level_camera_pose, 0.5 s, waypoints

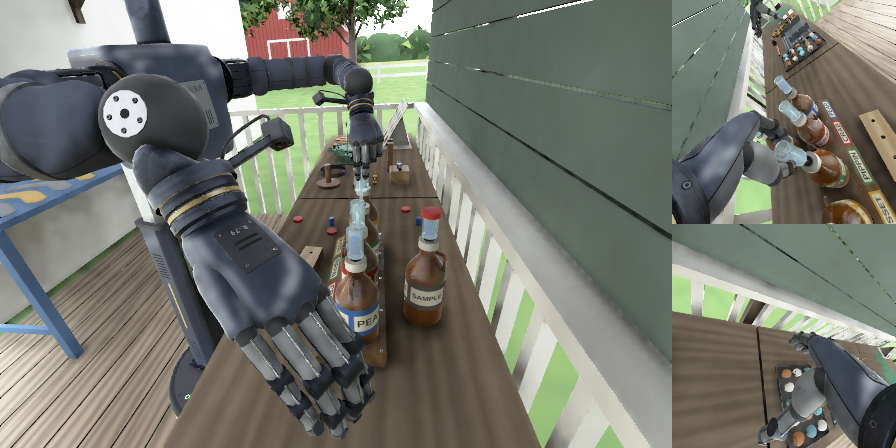R -51 236 192, 0 100 0, 76 0 -65, 96, tips 15 -26 115, 21 120 115, 4 120 116, -13 121 113, -28 116 93. L 44 261 738, 1 100 -3, -6 3 100, 24, tips 15 -29 124, 24 -68 125, 6 -68 125, -10 -42 56, -22 -42 51. Base. Camera 583, -3 48 88, 100 6 0
R487559298500600500576500435096t500500500i500500500m500500500r500500500l500500500 L511565434501600497494503600024t500500500i500500500m500500500r500500500l500500500 B500500500

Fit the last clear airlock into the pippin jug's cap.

Rl500501499 L511568435501600496494504600009t502477492i498513496m500512496l501501501
